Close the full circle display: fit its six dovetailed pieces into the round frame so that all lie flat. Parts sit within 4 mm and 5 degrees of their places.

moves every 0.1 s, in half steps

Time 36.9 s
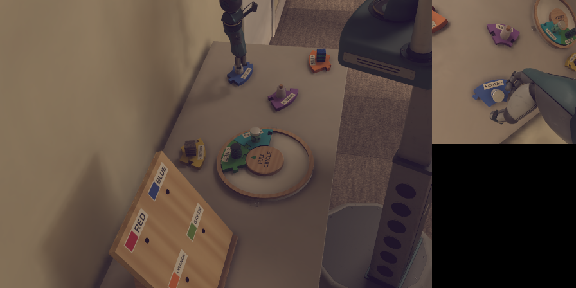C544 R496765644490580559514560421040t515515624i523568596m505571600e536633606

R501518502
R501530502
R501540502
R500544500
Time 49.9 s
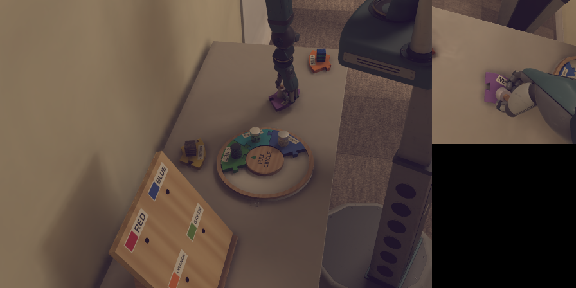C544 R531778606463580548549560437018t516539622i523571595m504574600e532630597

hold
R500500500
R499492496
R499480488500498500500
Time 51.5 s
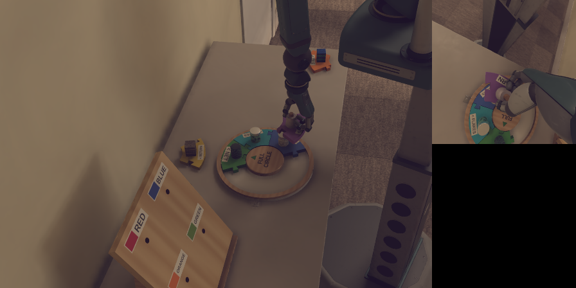C544 R532755542449580533567560457018t515539622i523571595m504574600e537607534

R501530392500482500500
R501546412500486500500
R500556440500490500500
R499554466
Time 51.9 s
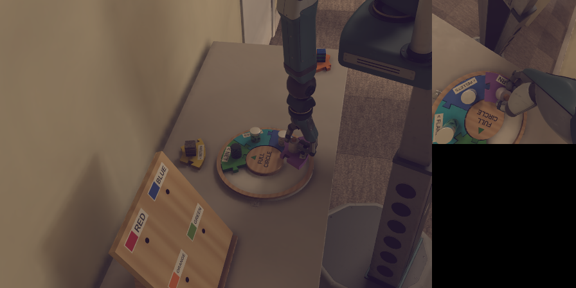C544 R533764523447580528571560464018t515539622i523571595m504574600e540615517

R500538487
R499522496
hold
hold
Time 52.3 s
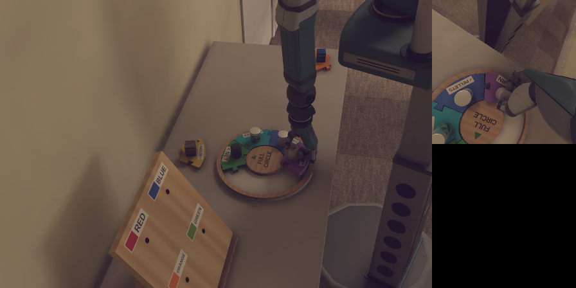C544 R532768521446580527571560464018t515539622i523571595m504574600e539621515

R501500502
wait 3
R500500500498498501500
R500502500498496501500
R502508499498494501500
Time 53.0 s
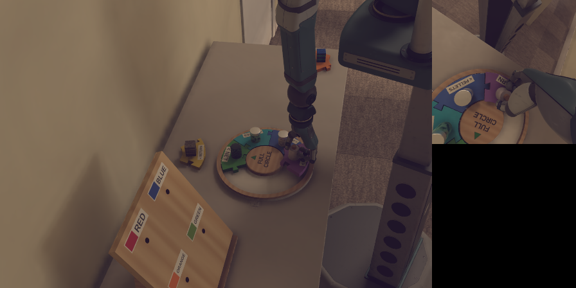C544 R532769521445580526572560465018t515539622i523571595m504574600e539621515

R500512500498494504500
R500514500
R501516502
R500516500
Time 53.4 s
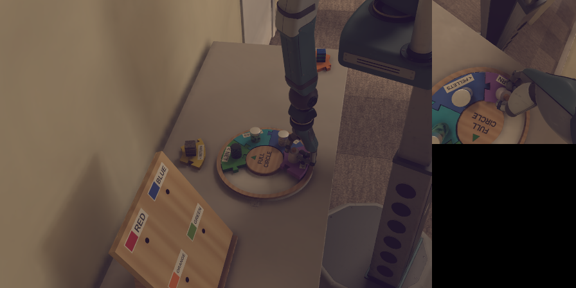C544 R532771521444579524571561466018t515539622i523571595m504574600e538624514

R501516502
R503516500500498500500
R503514500
R500508500500498500500
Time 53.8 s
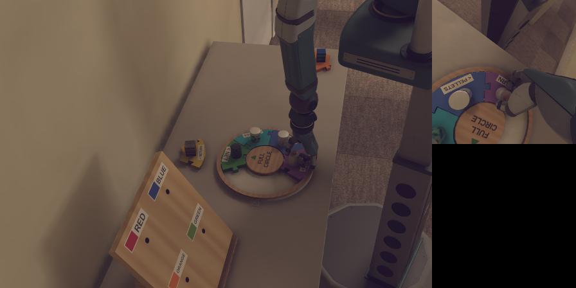C544 R532775521443579523572561466018t515539622i523571595m504574600e537627513

R501504502500498500500
hold
hold
hold
Rt501492500i500499500m500499500
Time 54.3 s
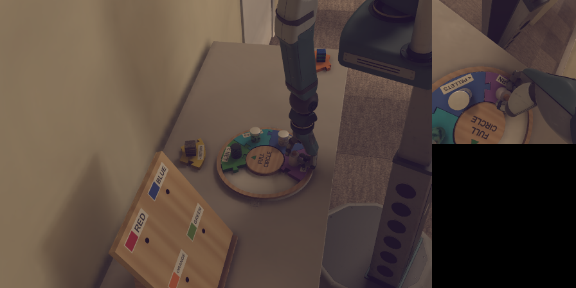C544 R533775521443579523572561467018t515539622i523571595m504574600e537628513

Rt505489501
Rt506487502
R500500500t503486502i500501500m500501500
Rt498488501i500501500
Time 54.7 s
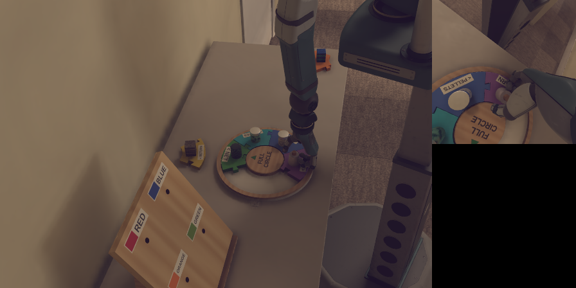C544 R533775521443579523572561467032t520525624i523570595m504574600e537628513

Rt495491500
Rt496494500
Rt497497500
Rt499498501
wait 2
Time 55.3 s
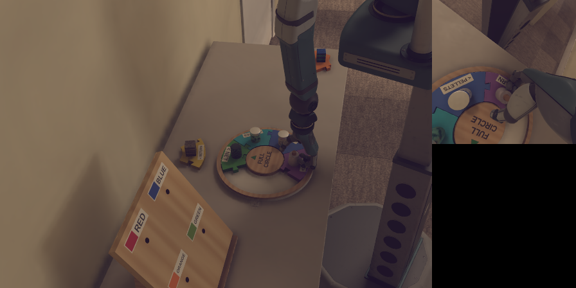C544 R533775521443579523572561467041t516516624i523571595m504574600e537628513

R502498499
R504492499
R504472499
R504450502500502500500
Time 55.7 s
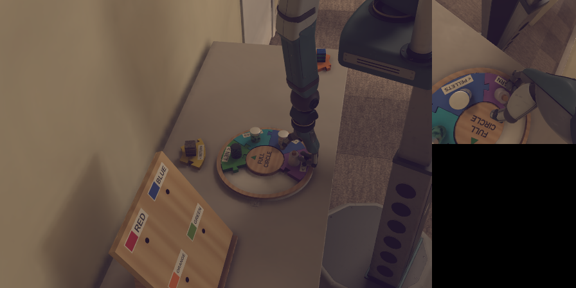C544 R533772521443579523572561467041t516516625i523571595m504574600e538626513

R504438512500508500500
R506440528500518500500
R507460555500534500500
R507482580499548498500
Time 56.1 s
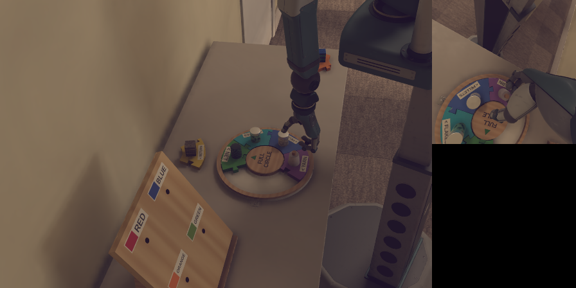C544 R535762529448579532565561455041t516516625i523571595m504574600e539614519

R509496601500560497500
R510500616499568498500
R512500622500572500500
R511500624500574500500
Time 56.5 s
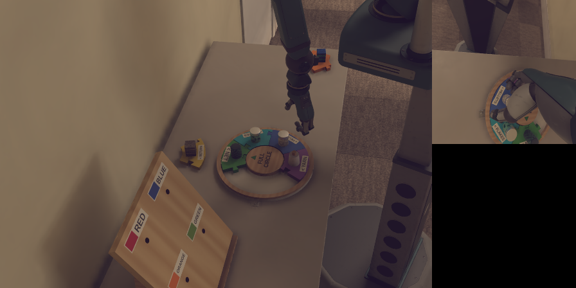C544 R538761553469579552537561430041t516516625i523571595m504574600e531614539

R513500623499574498500
R514500622499574498500
R522500622500574500500
R524500622500574500500
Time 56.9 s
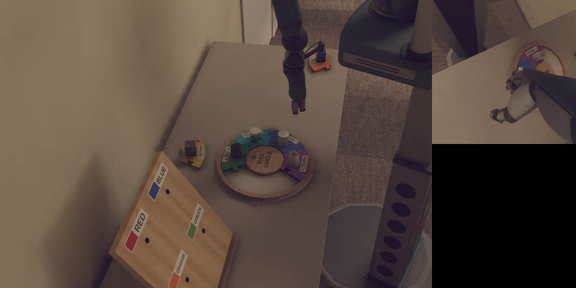C544 R542762578500580560498560420041t516516625i523571595m504574600e529615568

R527500622500574500500
R530498623500574500500
R533498623500574500500
R536500623500574500500
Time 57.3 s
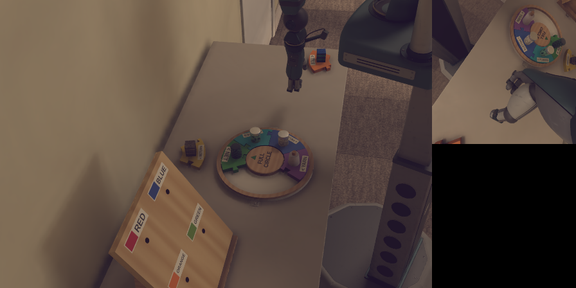C544 R550761603531580552458560432041t516516625i523571595m504574600e539614596

R542500621500572500500
R546500621500572500500
R550500620500574500500
R553500620500574500500
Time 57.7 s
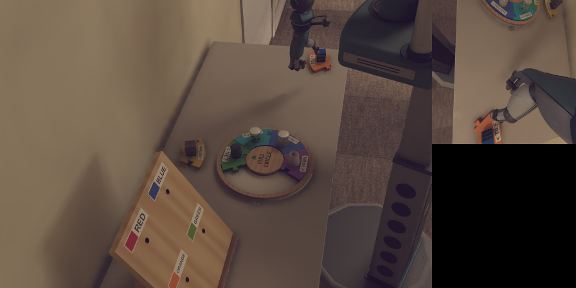C544 R561762626553580529430560462041t516516625i523571595m504574600e555614616

R555500619500572500500
R554498615500568500500
R549498601500562500500
R537500582500550500500
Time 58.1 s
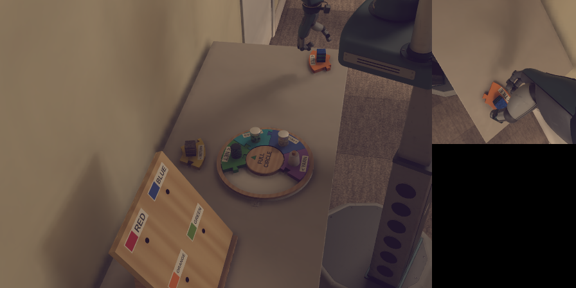C544 R572761647560580502420560497041t516516625i523571595m504574600e571617628

R524506555500532500500
R514510532500518500500
R505512514500508500500
R501514504
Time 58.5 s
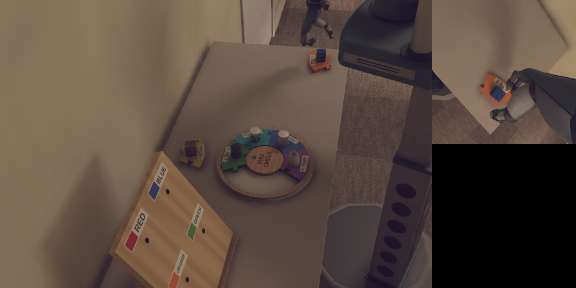C544 R574763653560580494421560507041t516516625i523571595m504574600e576620632

hold
R499504498
hold
R500500500
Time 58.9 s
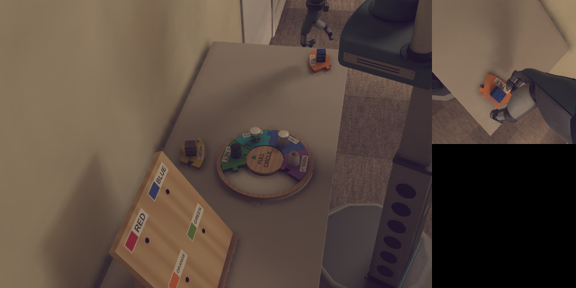C544 R574764653560580494421560507041t516516625i523571595m504574600e576621632

hold
hold
R499504498
R499508498
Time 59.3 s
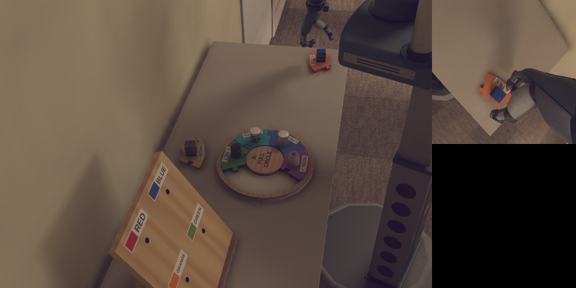C544 R574765653560580494421560507041t516516625i523571595m504574600e576622632

R499518498
R500530500
R500540500
R501544502
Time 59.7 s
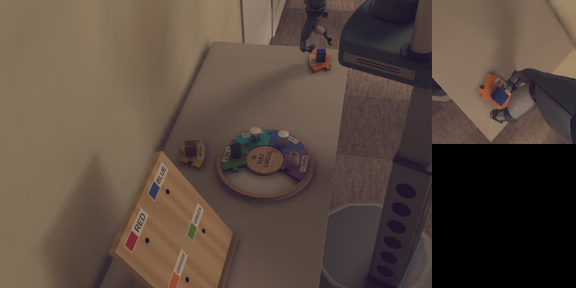C544 R574771653560580494421560506041t516516625i523571595m504574600e575626634

R504542499
R506536498
R506524498
R503512500
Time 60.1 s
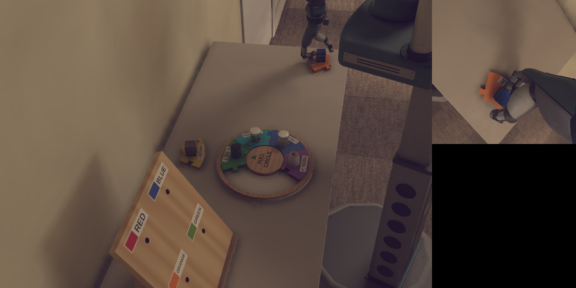C544 R575777653560580494421560506041t516516625i523571595m504574600e575633636

hold
R500502500
hold
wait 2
Rt498510500
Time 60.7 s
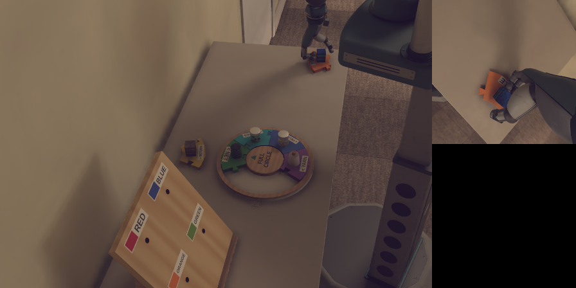C544 R575778653560580494421560507041t516516625i523571595m504574600e575634636

Rt498512499
Rt499516498
Rt501515497
Rt502515496
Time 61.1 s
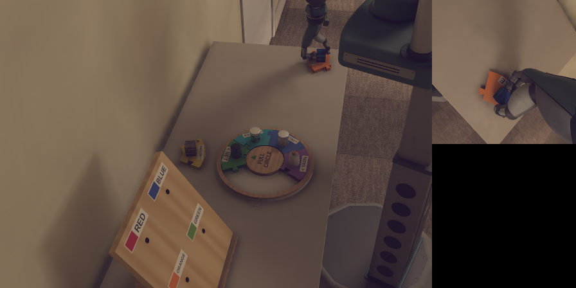C544 R575778653560580494421560507028t514529624i523571595m504574600e575634636

Rt502514496
Rt502514496
R500500500t502514496m500499500
Rt502514495
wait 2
R499492496500498500500
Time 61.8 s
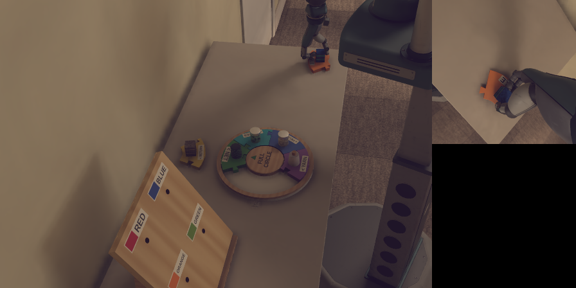C544 R575778653560580495421560507023t515536623i523572594m504576599e575634636

R496478488500496500500
R489450468500490500500
R480426447500482500500
R469412419500470500500
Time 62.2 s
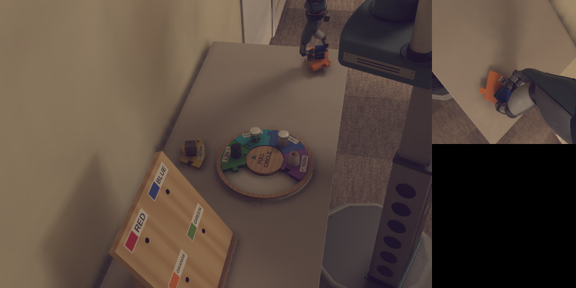C544 R573769647560580499420560501023t515536622i523573595m504576600e573624632

R460412397500462500500
R455432381500458500500
R456458375500454500500
R455482371499454498500
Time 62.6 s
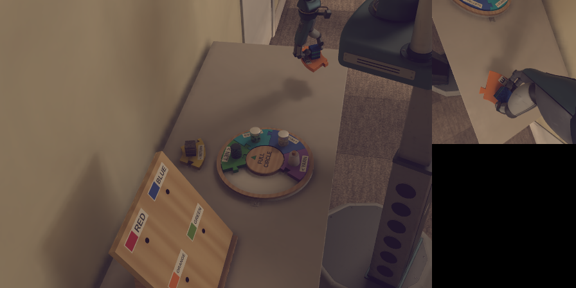C544 R566756628558580515422560482023t515536622i523573595m504576600e562608617

R454496372499454498500
R454500372499454498500
R454500372500452500500
R456502373500452500500
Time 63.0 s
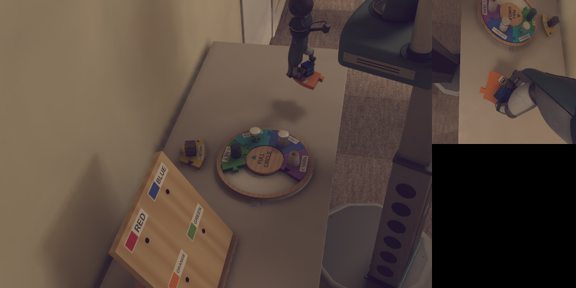C544 R556754603551580532433560457023t515536622i523573595m504576600e545607598

R456502373500454500500
R455502374500454500500
R453502375500454500500
R455502374500454500500
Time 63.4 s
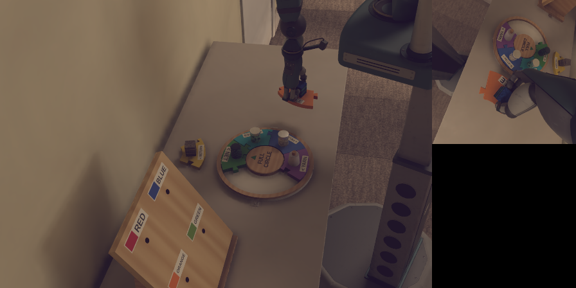C544 R545754575535580549453560435023t515536622i523573595m504576600e534607571

R455502374500454500500
R456500375500454500500
R456500375500454500500
R455502374500452500500
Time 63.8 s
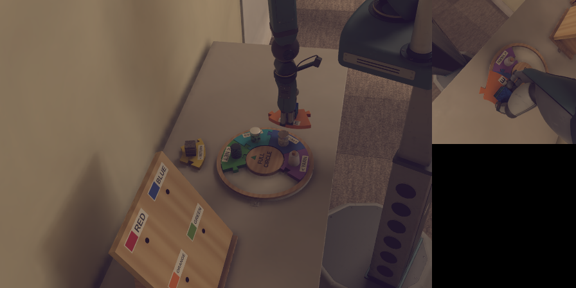C544 R536754550518580558477560424023t515536622i523573595m504576600e534607544

R453502375498452501500
R454502377498454501500
R456500378498454501500
R459500386500458500500
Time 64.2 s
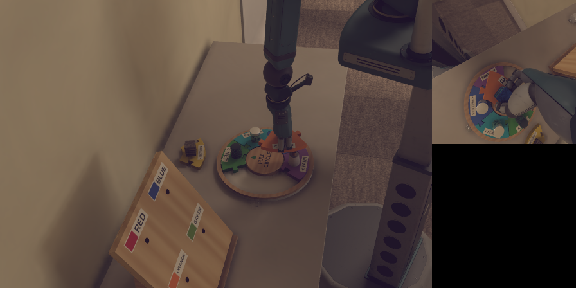C544 R526754525498580560503560420023t515536622i523573595m504576600e540609525

R462502401500462500500
R472506423498472501500
R480512447498480501500
R490528473
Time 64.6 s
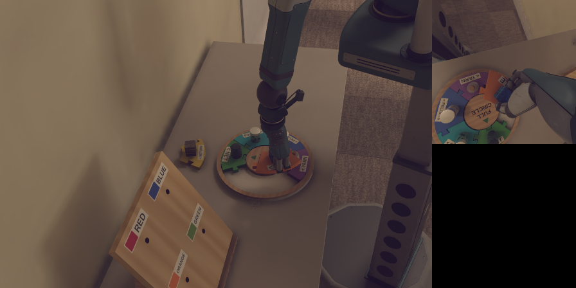C544 R520756508485580558520560423023t515536622i523573595m504576600e542613516

R496546491500496500500
R499554498
R500552500
R501536502
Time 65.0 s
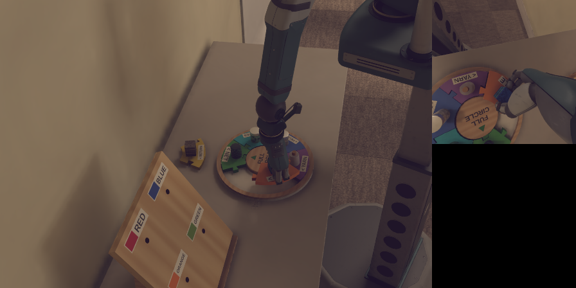C544 R519766507485580558521560423023t515536622i523573595m504576600e539622513

R501518502
R500506500
hold
hold
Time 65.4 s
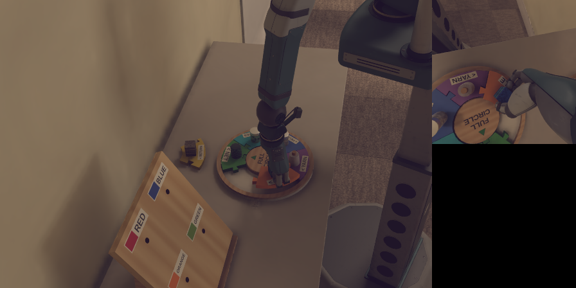C544 R519768507484580558521560423023t515536622i523573595m504576600e539625512

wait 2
R500500500
R499502498500498500500
R499508498
R499512498
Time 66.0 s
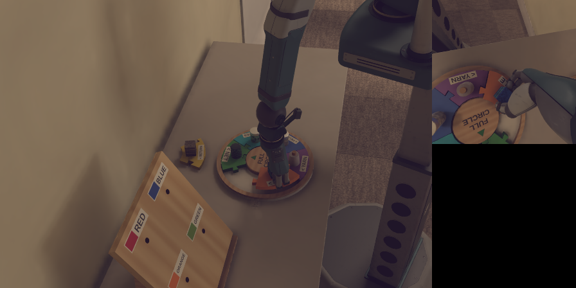C544 R519769507484580558522560423023t515536622i523573595m504576600e538625512

R500516500
R500516500
R500516500
R500516500
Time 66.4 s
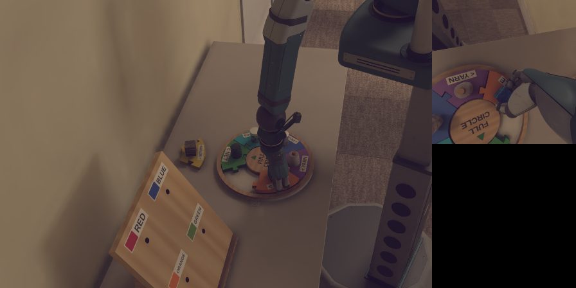C544 R519773506484580558522560423023t515536622i523573595m504576600e538629512

R500514500
R503514500
R503510500498498501500
R500504500
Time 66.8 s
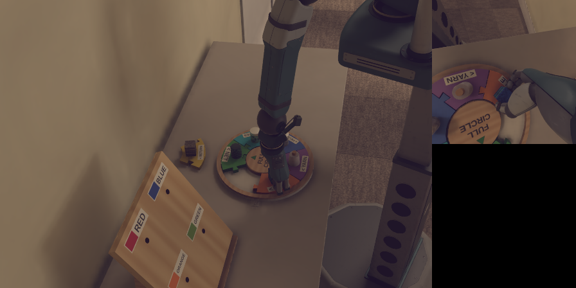C544 R519775506484580558522560423023t515536622i523573594m504576599e537631511

hold
hold
R500502500
hold
hold
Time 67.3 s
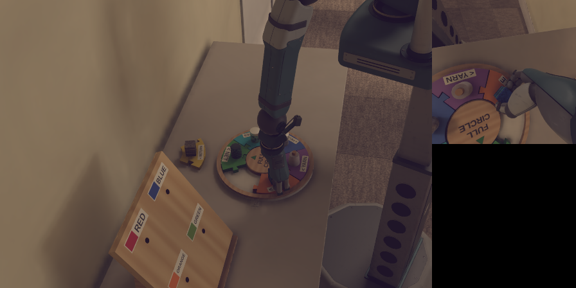C544 R519775506483580558522560423023t515536622i523572594m504576599e537631511

hold
Rt503490501i500499500m500499500
Rt505488502
Rt505486502
Rt502487501i500501500m500501500
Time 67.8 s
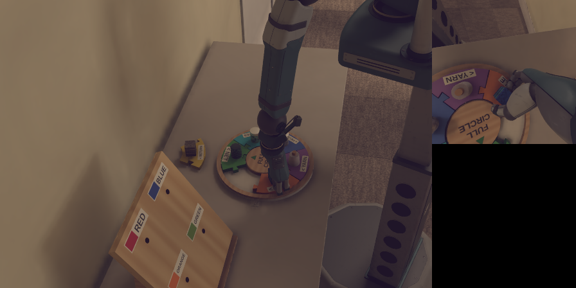C544 R519776506483580558522560423034t520524624i523572594m504575599e537631511

Rt497490500
Rt496494500
Rt496497500
hold
hold
